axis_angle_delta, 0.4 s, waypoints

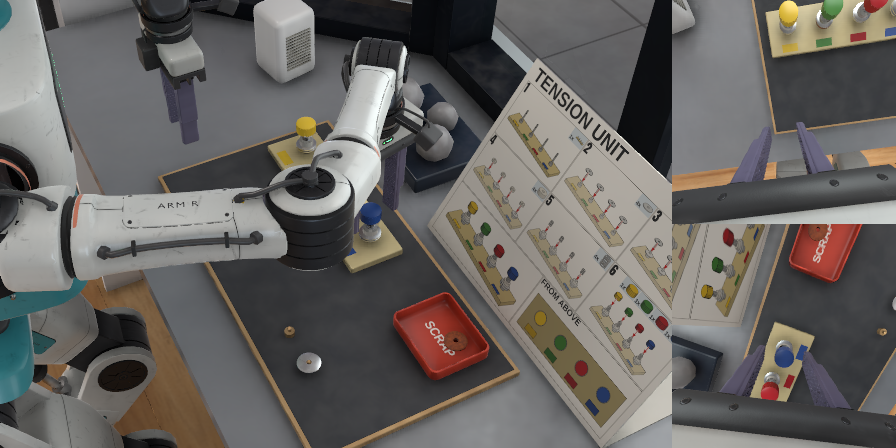R 520 -56 81, 0 1 -100, -94 -34 0, 62. L 304 160 124, 0 0 -100, 14 -99 0, 42. Base. Camera 164 -927 1066, 22 64 -73, 95 -32 1

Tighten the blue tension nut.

right position: 0.0 0.0 0.0; rotation: 0.00 0.00 1.00 35.5; gripper: 2.6
left position: 0.0 0.0 0.0
base: 0.0 0.0 0.0
